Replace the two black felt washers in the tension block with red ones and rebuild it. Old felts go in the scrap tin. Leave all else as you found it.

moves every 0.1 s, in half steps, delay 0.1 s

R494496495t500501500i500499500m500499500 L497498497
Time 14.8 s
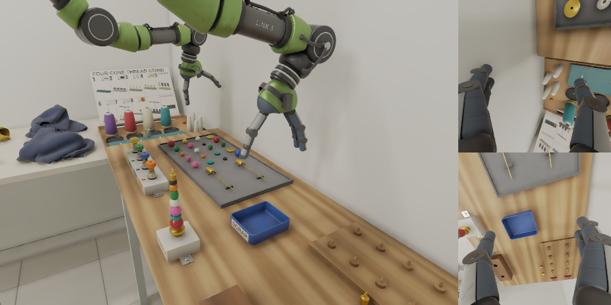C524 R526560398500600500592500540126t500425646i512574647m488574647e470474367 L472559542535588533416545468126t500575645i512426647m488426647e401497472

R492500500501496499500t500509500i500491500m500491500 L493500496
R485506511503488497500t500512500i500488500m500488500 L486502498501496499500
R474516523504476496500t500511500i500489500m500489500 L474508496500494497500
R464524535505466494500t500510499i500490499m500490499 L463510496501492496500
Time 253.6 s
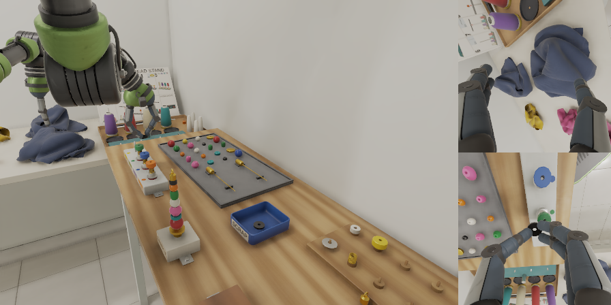C524 R437573455499600500411500454008t500488644i512513646m488513646e445517360 L338565506495583556491555417126t500575645i512426647m488426647e348518403

R600506407499518499500
R600506407499518499500
R600508407499518499500
R598508405500518500500
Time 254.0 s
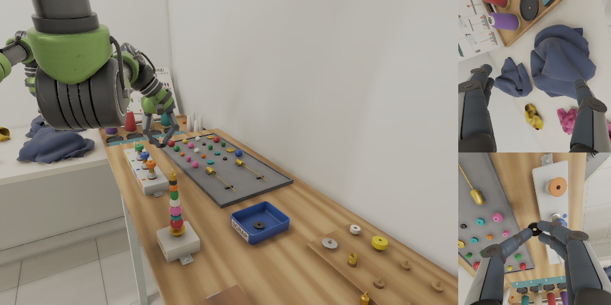C524 R454574439499600500407499463008t500488644i512513646m488513646e450520344 L338565506495583556491555417126t500575645i512426647m488426647e348518403

R598508405500518500500
R598508405500518500500t500504499i500496499m500496499
R600510407499518499500t500505498m500495498
R600510407500516497500t500506498i500495498
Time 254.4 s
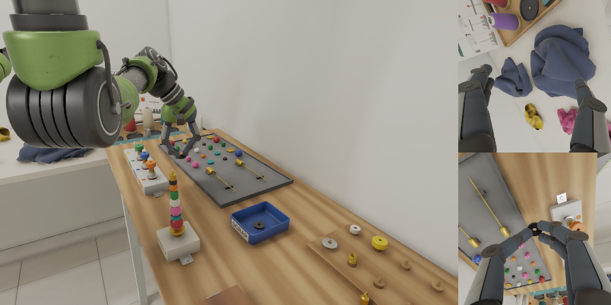C524 R472576423499600500403499474008t500488644i512513646m488513646e451520330 L338565506495583556491555417126t500575645i512426647m488426647e348518403

R600510407500518497500
R598510405500518497500
R598510405499518499500
R598510408499518499500
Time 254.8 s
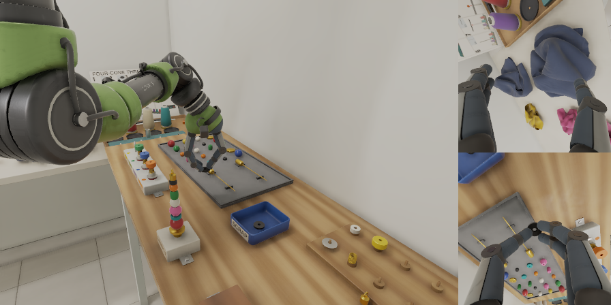C524 R489577407499600500401499484008t500488644i512513646m488512646e446519320 L338565506495583556491555417126t500575645i512426647m488426647e348518403

R598510408499518499500
R600510407500518497500
R596514411500516497500
R589522416500516497500
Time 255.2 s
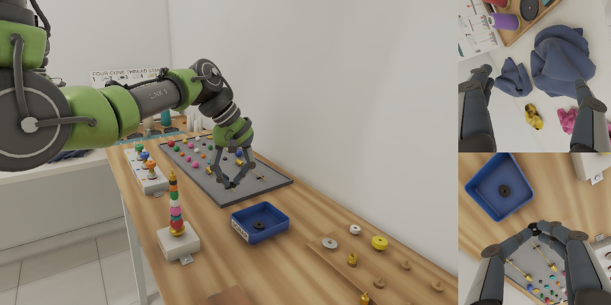C524 R506579391499600500400499495008t500488644i512513646m488512646e439518320 L338565506495583556491555417126t500575645i512426647m488426647e348518403

R570532434499512499500
R544536457
R522530479499504499500
R507518493
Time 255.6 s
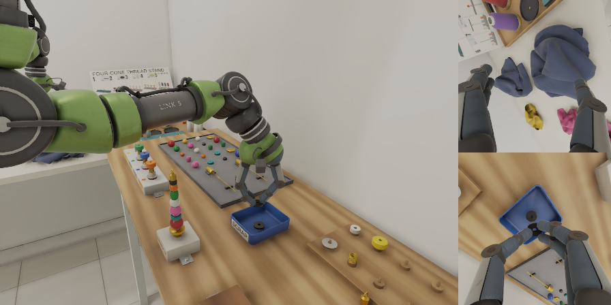C524 R518585381499600500400499502008t500488644i512513646m488512646e437519323 L338565506495583556491555417126t500575645i512426647m488426647e348518403

hold
hold
hold
hold
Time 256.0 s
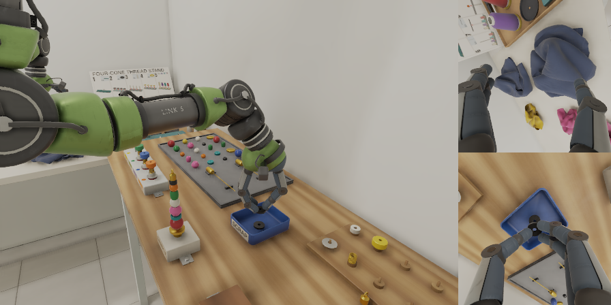C524 R518586380500600500400500502008t500488644i512513646m488512646e437519323 L338565506495583556491555417126t500575645i512426647m488426647e348518403

hold
R500498500
hold
hold
R499500499
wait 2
R501510499
R501522499
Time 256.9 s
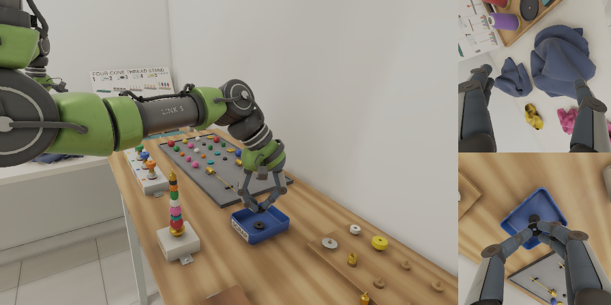C524 R518586380500600500400500502008t500488644i512513646m488512646e437519323 L338565506495583556491555417126t500575645i512426647m488426647e348518403

R501538499
R500546497
R500542497
R500532497
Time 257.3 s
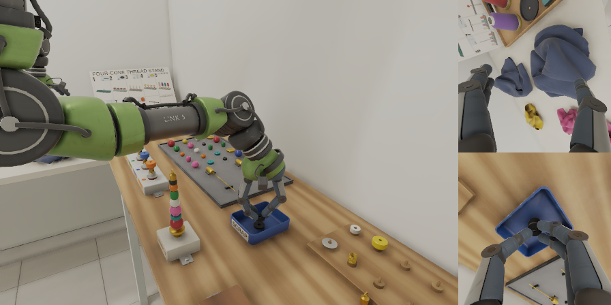C524 R518594380500600500400500502008t500488644i512513646m488512646e438519324 L338565506495583556491555417126t500575645i512426647m488426647e348518403

R499518499
R499508499
hold
hold
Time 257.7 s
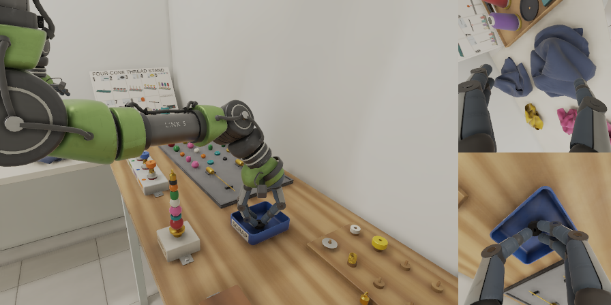C524 R518596381500600500400500502008t500488644i512513646m488512646e439519325 L338565506495583556491555417126t500575645i512426647m488426647e348518403

hold
R501502499t500502499i500499499m500499499
R501500499t500494500i500505500m500505500
R500498497t500489501i500509501m500510501
R500492497i500509501
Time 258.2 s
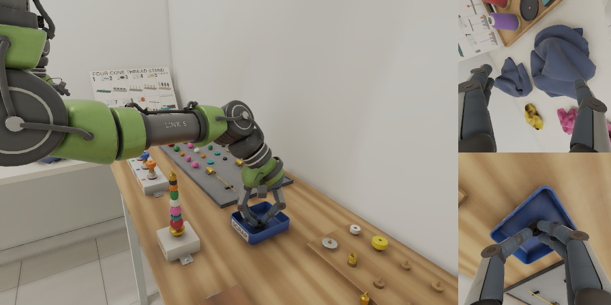C524 R518596381500600500400500502012t500486644i512514645m488514646e439519325 L338565506495583556491555417126t500575645i512426647m488426647e348518403

R499484499t500493501
R499470499
R503458497
R516452485500502500500
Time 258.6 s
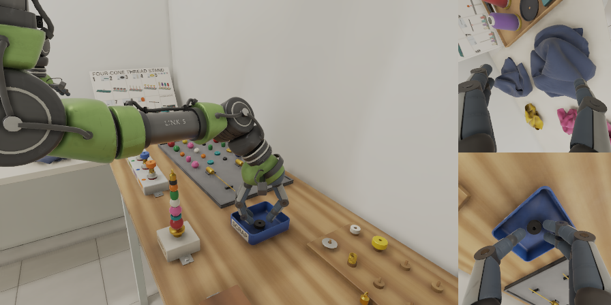C524 R518593381500600500400500502028t500477645i512522646m488522647e438519324 L338565506495583556491555417126t500575645i512426647m488426647e348518403

R537454471500504500500
R565466451500508500500
R590478436500510500500
R604486424500514500500
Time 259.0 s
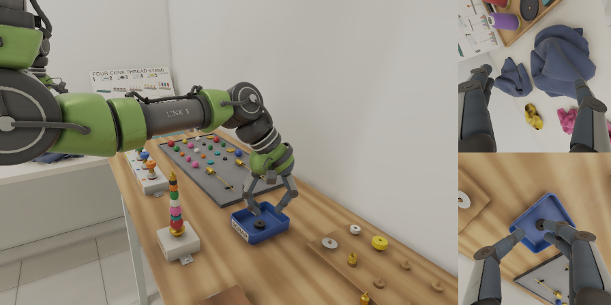C524 R525586375500600500400500505029t500476645i512522646m488522647e439519328 L338565506495583556491555417126t500575645i512426647m488426647e348518403

R610490419500514500500
R610492416500514500500
R612492418499514499500
R609490418499514499500
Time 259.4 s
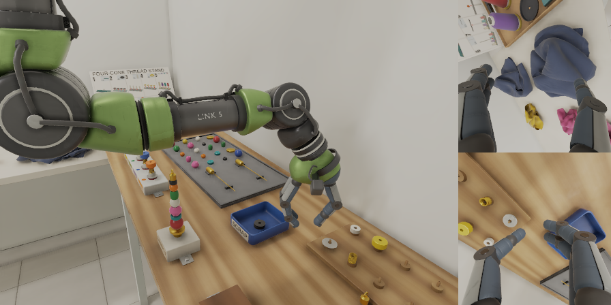C524 R544584362499600501401499514029t500476645i512522646m488522647e449521335 L338565506495583556491555417126t500575645i512426647m488426647e348518403

R609490418499514499500
R609490418499514499500
R610492419499514499500
R610492419499514499500
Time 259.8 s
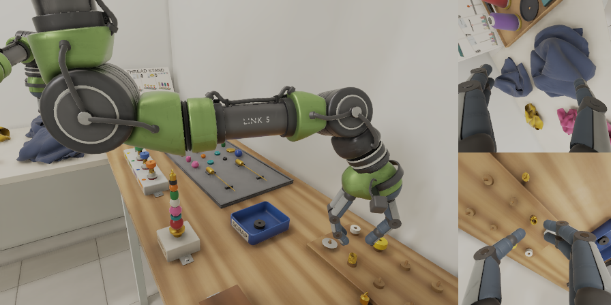C524 R564583348499600500402499522029t500476645i512522646m488522647e465520338 L338565506495583556491555417126t500575645i512426647m488426647e348518403

R609490420501514499500
R608490419501514499500
R608490419499514499500
R599498425499512499500
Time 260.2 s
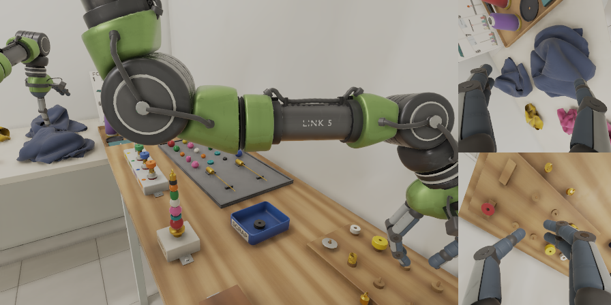C524 R583582334499600501405499530029t500476645i512522646m488522647e484515336 L338565506495583556491555417126t500575645i512426647m488426647e348518403

R587508433499510499500
R558520453
R533526473499504499500
R511520491
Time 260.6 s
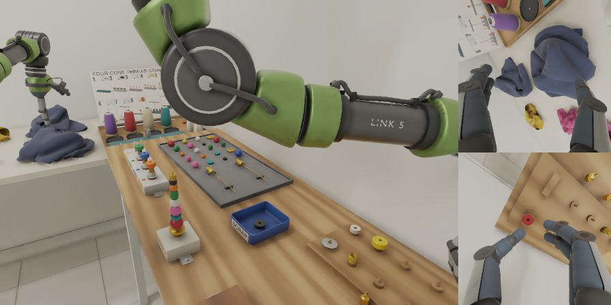C524 R598584324499600500406499535029t500476645i512522646m488522647e498508334 L338565505495583556491555417126t500575645i512426647m488426647e348518403

hold
hold
R496498499
hold
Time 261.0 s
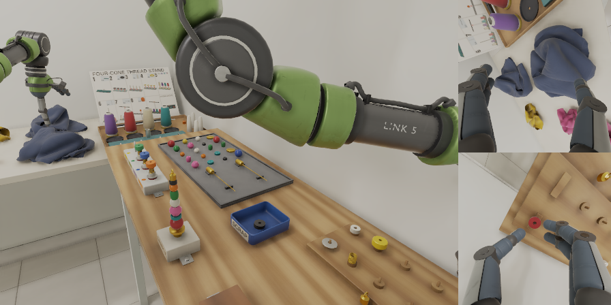C524 R599586323499600500407500536029t500476645i512522646m488522647e499507334 L338565506495583556491555417126t500575645i512426647m488426647e348518403

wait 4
R496498499
hold
hold
hold
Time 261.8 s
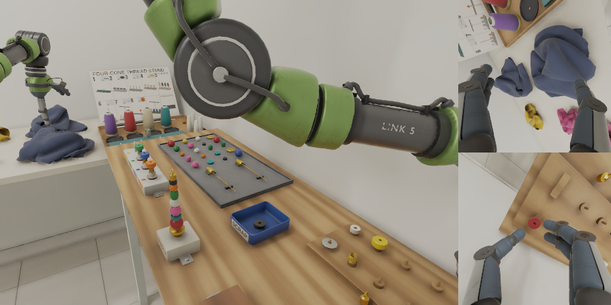C524 R598586323499600500407500536029t500476645i512522646m488522647e499508334 L338565506495583556491555417126t500575645i512426647m488426647e348518403

R499506499
R499516501
R499528501
R499534501
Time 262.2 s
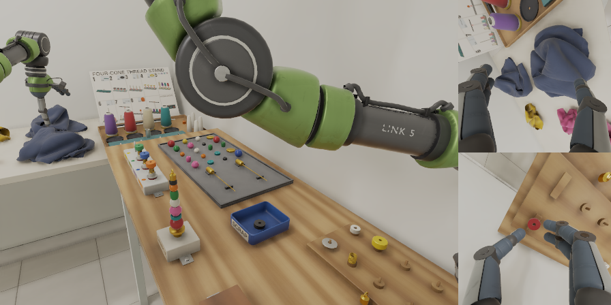C524 R598589323499600500407500536029t500476645i512522646m488522647e500507334 L338565505495583556491555417126t500575645i512426647m488426647e348518403

R499532499
R500522500
hold
hold
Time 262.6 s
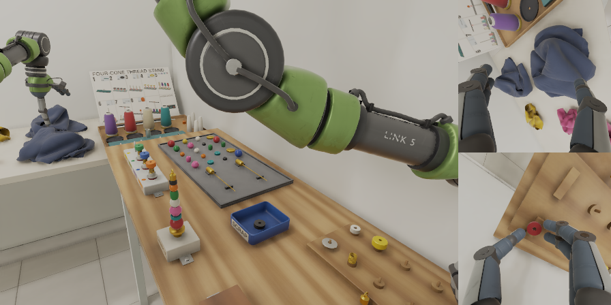C524 R599593323499600500407499536029t500476645i512522646m488522647e502506333 L338565506495583556491555417126t500575645i512426647m488426647e348518403

hold
R496498499
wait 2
R497500497
hold
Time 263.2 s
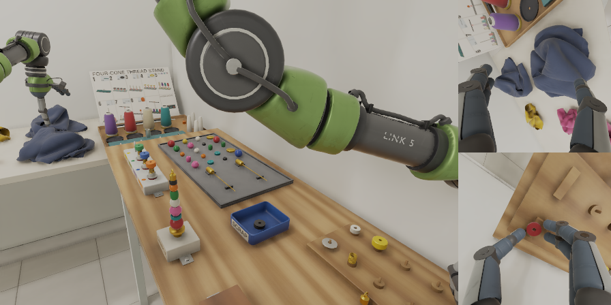C524 R599593323499600500407500536029t500476645i512522646m488522647e502506333 L338565506495583556491555417126t500575645i512426647m488426647e348518403

hold
hold
Rt500504500i500496500m500496500
Rt500512500i500488500m500488500
Rt500507500i500495500m500495500
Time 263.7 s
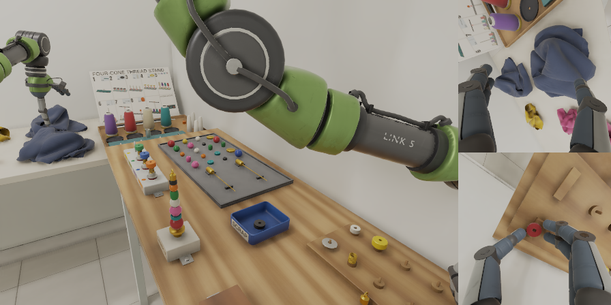C524 R598594323499600500407500536021t500480645i512519647m488519647e502506333 L338565506495583556491555417126t500575645i512426647m488426647e348518403

Rt500504499i500497499m500496499
Rt500505498i500496498m500495498
Ri500495499
Rt500505498i500495499m500495499
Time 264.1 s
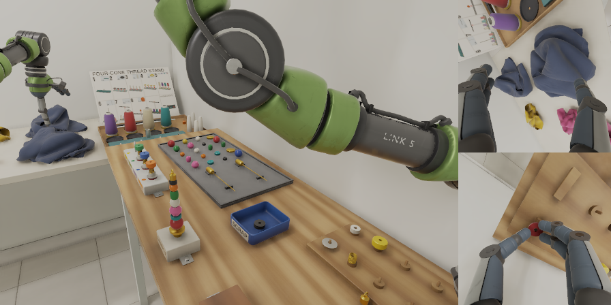C524 R598594323500600500407500536008t500487644i512513645m488513646e502506333 L338565506495583556491555417126t500575645i512426647m488426647e348518403

Rt500504498i500496499m500496499
Rt500505498i500496499
R499492499t500506498i500495498m500495498
R497486500
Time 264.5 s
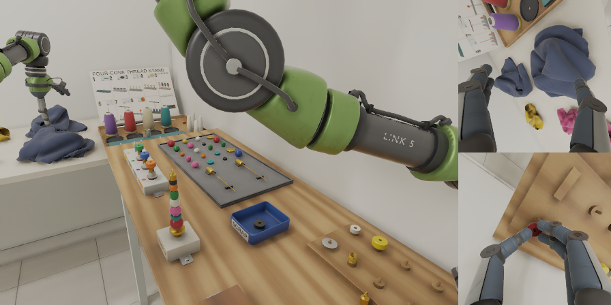C524 R598594323499600500407500536008t500487644i512513646m488512646e502506333 L338565506495583556491555417126t500575645i512426647m488426647e348518403

R497474500
R494468500
R482462511500498500500
R465464527500496500500
